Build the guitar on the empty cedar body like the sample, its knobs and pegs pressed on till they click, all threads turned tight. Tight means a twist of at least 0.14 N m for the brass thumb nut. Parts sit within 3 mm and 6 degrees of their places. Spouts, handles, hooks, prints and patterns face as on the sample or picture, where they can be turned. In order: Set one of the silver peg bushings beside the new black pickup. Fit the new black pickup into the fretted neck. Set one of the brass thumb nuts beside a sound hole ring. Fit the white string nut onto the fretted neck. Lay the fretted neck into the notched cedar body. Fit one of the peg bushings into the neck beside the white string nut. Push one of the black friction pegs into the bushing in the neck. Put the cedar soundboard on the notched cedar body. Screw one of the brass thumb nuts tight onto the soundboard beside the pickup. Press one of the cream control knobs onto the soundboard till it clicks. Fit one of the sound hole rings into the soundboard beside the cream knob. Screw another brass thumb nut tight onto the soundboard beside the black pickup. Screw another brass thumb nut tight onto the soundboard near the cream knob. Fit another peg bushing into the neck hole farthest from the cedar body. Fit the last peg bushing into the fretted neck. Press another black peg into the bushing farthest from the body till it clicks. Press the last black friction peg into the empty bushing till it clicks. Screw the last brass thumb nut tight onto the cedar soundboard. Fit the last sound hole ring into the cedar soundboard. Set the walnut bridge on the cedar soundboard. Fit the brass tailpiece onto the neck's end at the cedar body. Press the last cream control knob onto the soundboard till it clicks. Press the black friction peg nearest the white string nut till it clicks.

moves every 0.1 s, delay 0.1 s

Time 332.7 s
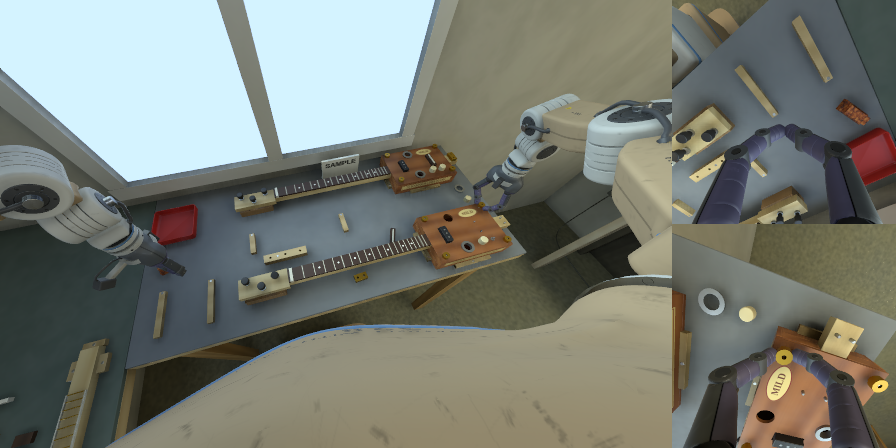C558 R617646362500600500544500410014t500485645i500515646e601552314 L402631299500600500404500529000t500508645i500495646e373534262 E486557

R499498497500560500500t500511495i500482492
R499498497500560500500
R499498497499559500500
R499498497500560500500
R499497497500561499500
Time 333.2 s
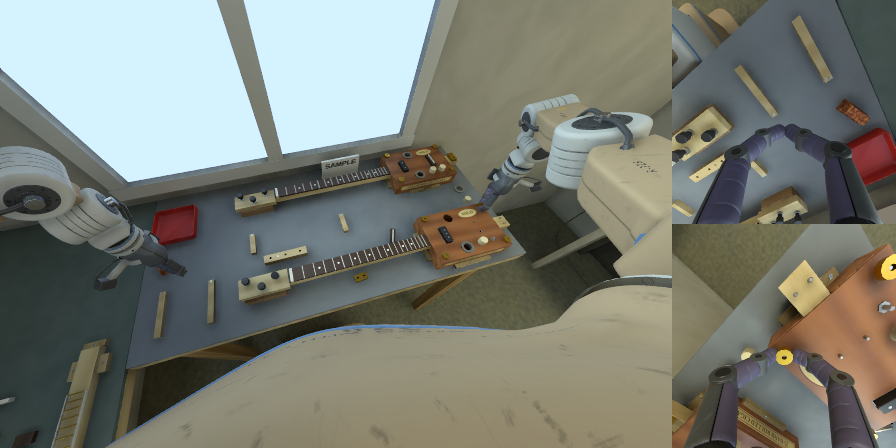C558 R618646362500600500441500420013t500485645i500515646e594557316 L402631299500600500404500529000t500508645i500495646e373535262 E486557

R499498497500559499500e502499500
R499498497500560500500
R499497497500560500500
R499497497500560500500e500499500
R499498497500559500500
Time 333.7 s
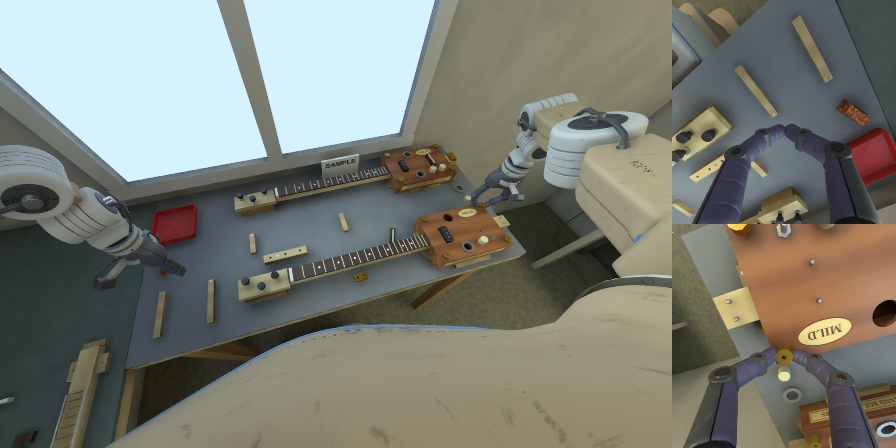C558 R617646362500600500404500529013t500485645i500515646e593556317 L402631299500600500404500529000t500508645i500495646e373534262 E486557

R499498497500559500500e500500500
R499497497500560500500
R499497497501560500500e499500500
R499498497501560500500
R499498497500560500500
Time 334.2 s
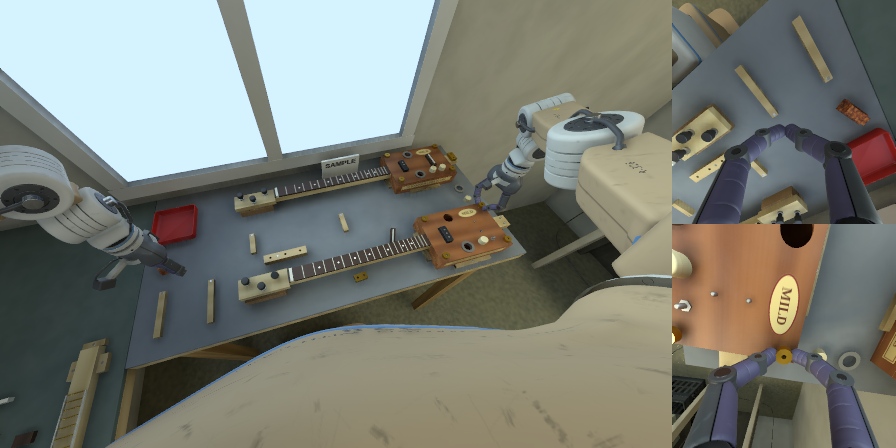C558 R618646362500600500470500596013t500485645i500514646e593557317 L402631299500600500404500529000t500508645i500495646e373534262 E486557

R498498497500561500500e501499500
R499497497500559500500
R499497497500548500500e502498501
R499498497500534500500t500509497i500487495
R499497497500517500500t500503499i500496499e501499500
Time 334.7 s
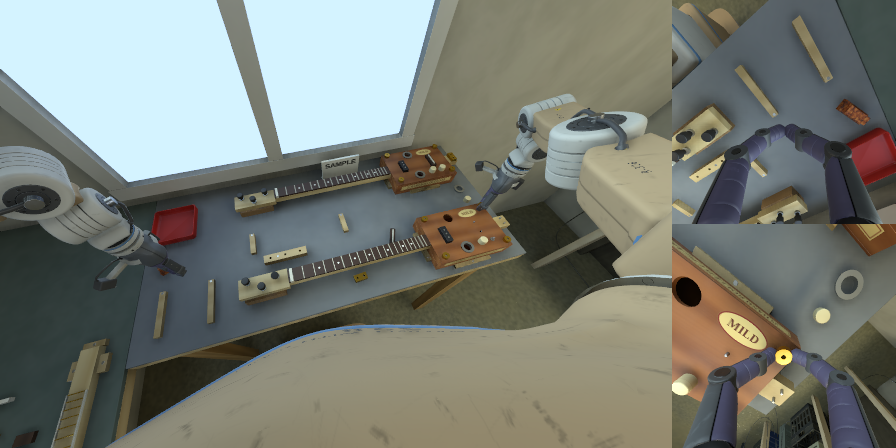C558 R617646362500600500567500575013t500485645i500514646e593557317 L402631299500600500404500529000t500508645i500495646e373534262 E486557

R499497497500502500500t500499500i500501500
R499498497501488500500t500497500i500503500
R498498497501476500500i500503500
R498498497500461500500
R499497497500447499500
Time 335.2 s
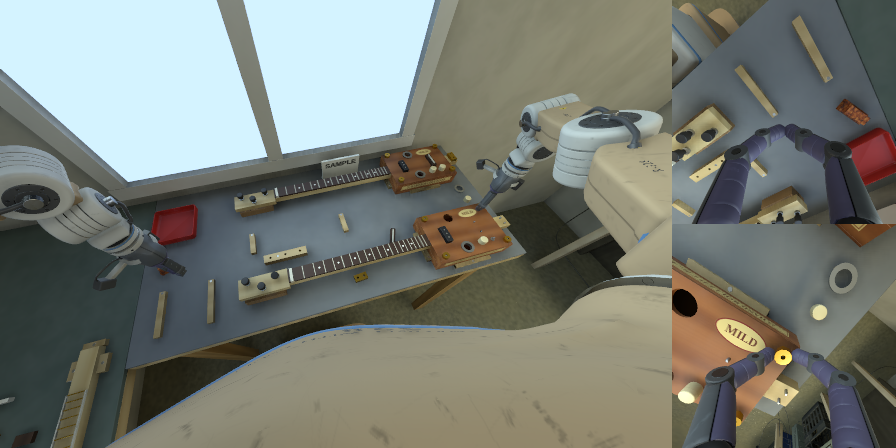C558 R617646362500600500565500576019t500481646i500517646e596555316 L402631299500600500404500529000t500508645i500495646e373534262 E486557

R499497496500441500500
R499497496500440500500
R499498497500440500500t500499500i500502500
R499498497500440500500
R499497498500440501500
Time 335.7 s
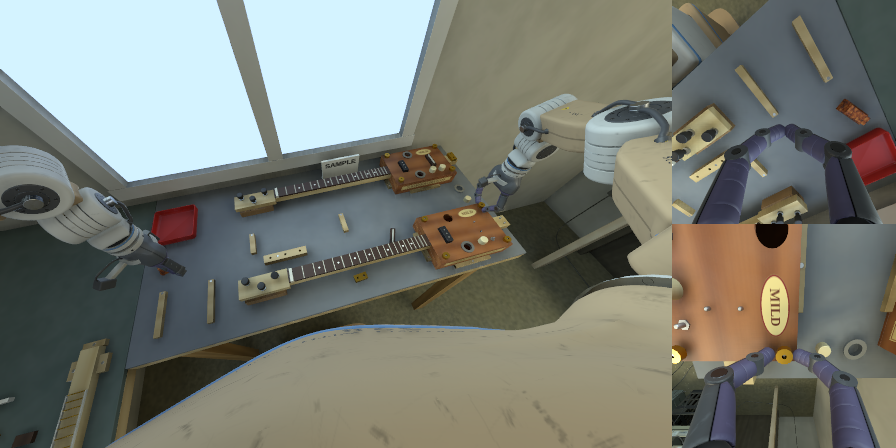C558 R617646362500600500467500594021t500481646i500518646e601551314 L402631299500600500404500529000t500508645i500495646e373534262 E486557

R499497498500440500500t500499500e498498501
R499498498501440500500i500501500
R499498497500441500500e497502501
R499498498500439500500
R499499498500440500500e494505502
